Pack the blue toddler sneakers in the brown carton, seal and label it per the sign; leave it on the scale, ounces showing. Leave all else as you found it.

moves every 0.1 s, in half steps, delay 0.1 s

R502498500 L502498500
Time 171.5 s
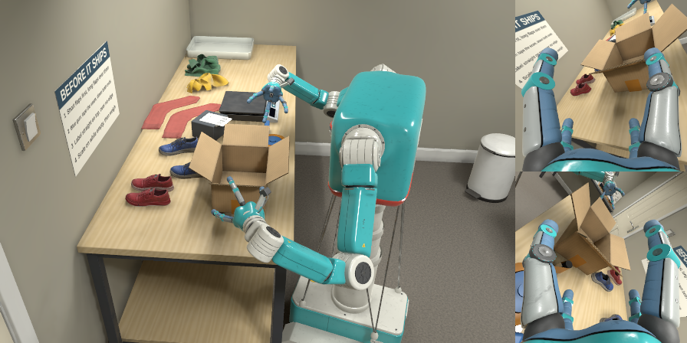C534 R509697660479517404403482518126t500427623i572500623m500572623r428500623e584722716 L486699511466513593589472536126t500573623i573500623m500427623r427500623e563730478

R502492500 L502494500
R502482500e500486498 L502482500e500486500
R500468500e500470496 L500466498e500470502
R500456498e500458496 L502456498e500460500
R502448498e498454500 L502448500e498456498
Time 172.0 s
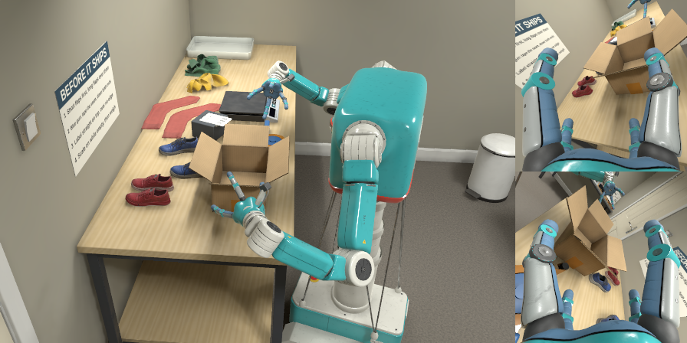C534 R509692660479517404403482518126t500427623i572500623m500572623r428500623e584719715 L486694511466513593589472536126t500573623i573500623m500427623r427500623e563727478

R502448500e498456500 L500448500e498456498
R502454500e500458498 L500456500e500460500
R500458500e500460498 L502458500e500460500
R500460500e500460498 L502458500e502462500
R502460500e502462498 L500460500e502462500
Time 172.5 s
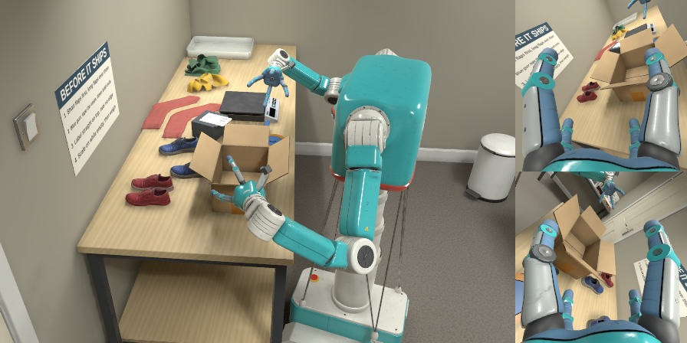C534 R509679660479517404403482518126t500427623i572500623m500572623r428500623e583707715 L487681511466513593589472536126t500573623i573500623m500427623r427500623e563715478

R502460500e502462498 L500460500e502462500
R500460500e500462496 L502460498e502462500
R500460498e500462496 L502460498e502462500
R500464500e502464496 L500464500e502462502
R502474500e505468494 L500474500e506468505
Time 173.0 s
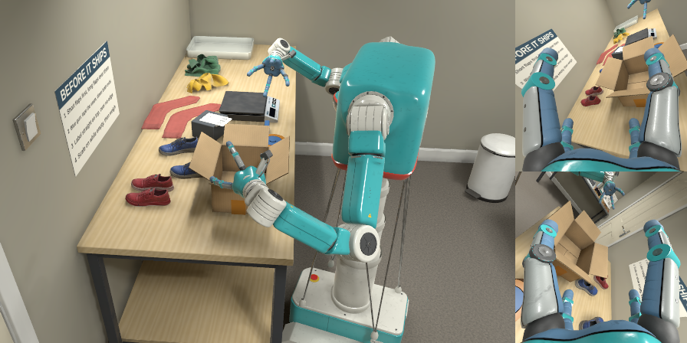C534 R509668660479517404403482518126t500427623i572500623m500572623r428500623e584696714 L487671511466513593589472536126t500573623i573500623m500427623r427500623e563704478

hold
hold
hold
hold
hold
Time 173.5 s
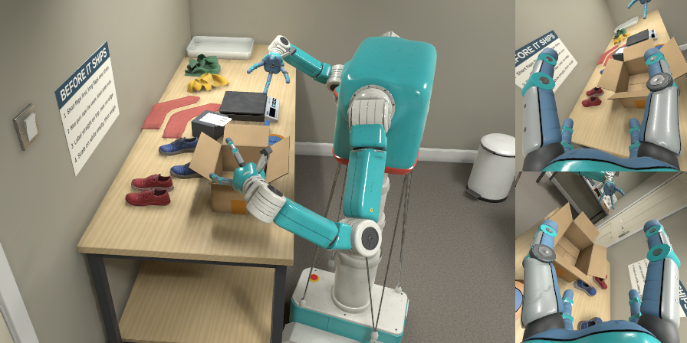C534 R509666660479517404403482518126t500427623i572500623m500572623r428500623e584692714 L486669511466513593589471536126t500573623i573500623m500427623r427500623e564700478

E498502
E481515
E452537
E421562
E402577
E402577
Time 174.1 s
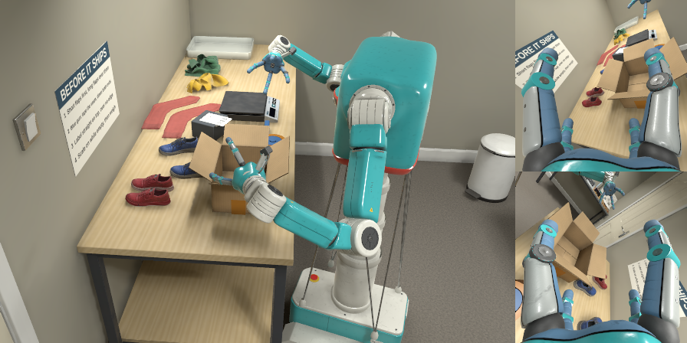C534 R509666660479517404403482518126t500427623i572500623m500572623r428500623e584692714 L486669511466513593589472536126t500573623i573500623m500427623r427500623e563700478

E423561
hold
hold
hold
hold
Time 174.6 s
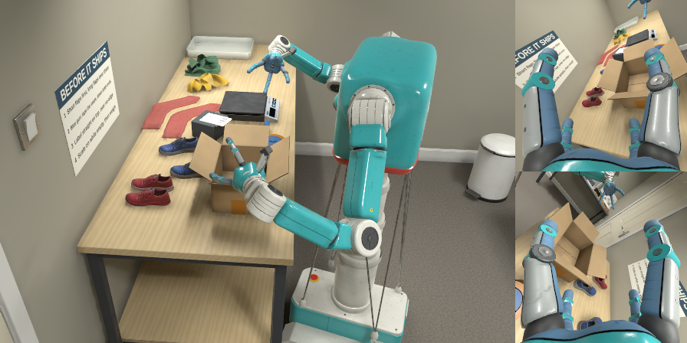C534 R509666660479517404403482518126t500427623i572500623m500572623r428500623e584692714 L486669511466513593589472536126t500573623i573500623m500427623r427500623e563700478

hold
hold
hold
R498502501503504496500 L489492514509500482500t500498501i497500501m500503501r503500501
R495506504507508492500t500501500i499500500m500499500r501500500 L478488528519498462500t500491503i486500504m500514504r514500504
R493512508508510489500t500505502i492500503m500492503r508500503 L468490540526496447500t500495501i494500502m500506502r506500502
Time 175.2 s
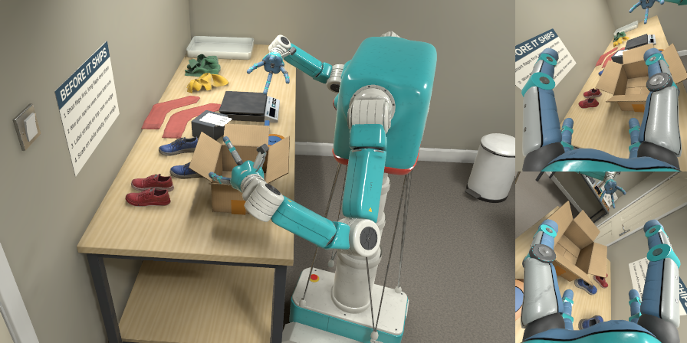C534 R509667660477519405403484520126t500427623i572500623m500572623r428500623e584692714 L485668513467511594586461535126t500572624i571500624m500429624r429500624e563700478

R491518509510512488500t500502500i498500500m500498500r502500500 L465492546529496437500t500486503i478500504m500522504r522500504
R491522509511516486500t500507502i490500503m500490503r510500503 L463492552532496429500t500502498i503500497m500497497r497500497
R490522512513516485500t500500499i501500499m500501499r499500499 L462494554535496421500t500501498i504500497m500496497r496500497
R489522514511516486500t500506501i491500502m500491502r509500502 L465496555536496418500t500503497i507500496m500493496r493500496
R489520514512518488500t500499499i503500498m500503498r497500498 L468496553536496418500t500497499i500500498m500500498r500500498
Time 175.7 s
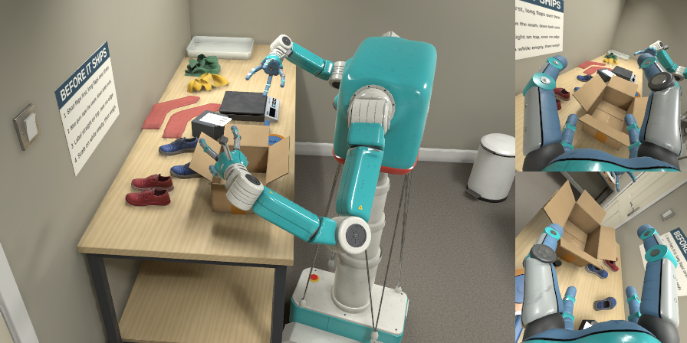C534 R505673663468532411405493531119t500433624i566500625m500566625r434500625e587689717 L474666527469504595540410517115t500565624i563500624m500437624r437500624e556697477

R489520514512518488500t500506501i492500501m500492501r508500501 L474496551537498420500t500494499i497500499m500503499r503500499
R490518516510518488500t500498499i504500498m500504498r496500498 L476498547538498419500t500493500i496500500m500504500r504500500
R489520519510518488500t500504500i496500500m500496500r504500500 L478500542538496419500i495500500m500505500r505500500
R490520520510520488500t500498499i505500498m500505498r495500498 L482498536539496421500t500498500i495500500m500505500r505500500
R492516520510520488500i503500499m500503499r497500499 L485498529540496423500t500499500i495500500m500505500r505500500
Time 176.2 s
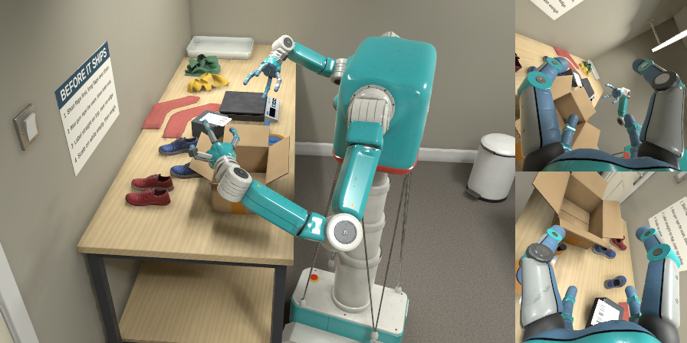C534 R502680668458545421412500547112t500437624i562500625m500562625r438500625e589687721 L467666540466494594465408482103t500558623i559500623m500441623r441500623e552695476

R492516520508520489500t500499499 L485500525543494423500t500499500i495500500m500505500r505500500
R490516520509520491500t500500499i500500499m500500499r500500499 L485502520545494423500t500498500
R491516522509522491500t500501499i499500499m500499499r501500499 L486502518545494423500t500497500
R492512524507522492500t500506500i494500501m500494501r506500501 L486504516543494423500i496500500m500504500r504500500
R492512524508522494500t500502500i498500500m500498500r502500500 L486504513544494425500t500490500i484500499m500516499r516500499
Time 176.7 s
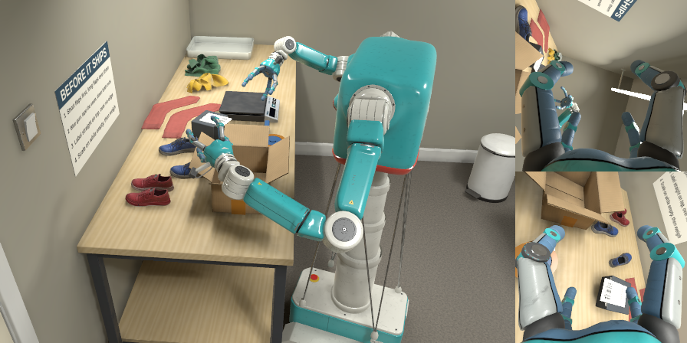C534 R498685674448555435423504564114t500436623i564500623m500564623r436500623e591685723 L462667547453486587418469451095t500555623i553500623m500447623r447500623e552692473

R492512524508522494500t500505501i492500501m500492501r508500501 L486504511545492424500t500498500i501500500m500499500r499500500
R494510523506520495500t500498500i501500499m500501499r499500499 L487504511542492431500i504500500m500496500r496500500
R496504515503512496500 L494502505524496457500
R500498504502504499500 L498498501508500485500t500502500
hold
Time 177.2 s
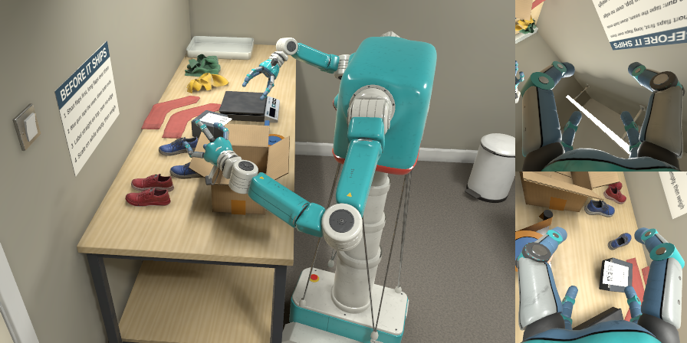C534 R496688680441561446435504576110t500438623i561500623m500561623r439500623e593684725 L459669549441488580422532447091t500552623i552500623m500448623r448500623e551683467

Lm500499500r499500500
hold
hold
L502496499
R502496499 L502494499
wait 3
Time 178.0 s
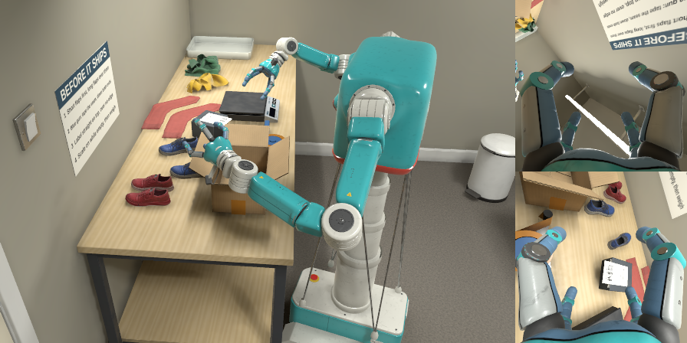C534 R496688680441561447435503576111t500437623i562500623m500562623r438500623e593684725 L458668549441488580421532447092t500553623i552500623m500447623r447500623e550682467

R498500510504510498500t500501500i499500500m500499500r501500500 L497498508518496469500
R494504523505520497500i498500500m500498500r502500500 L493498517535494439500
R493506530505522497500t500506500i492500501m500492501r508500501 L490498520539496430500
R493506530505524497500t500502500i498500500m500498500r502500500 L490500520539494430500
R494504529506524499500t500506501i491500501m500491501r509500501 L493500521537492431500
